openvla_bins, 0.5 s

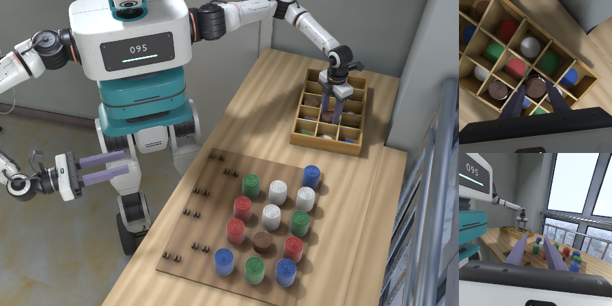R -290 25 1200, 94 -25 23, 34 69 -64, 44. L 366 -136 1618, 4 67 74, 49 64 -59, 54. Base. Camera 1935, 0 -68 -73

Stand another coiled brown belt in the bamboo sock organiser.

128 128 128 128 128 128 88 129 132 132 125 125 131 89 128 128 128
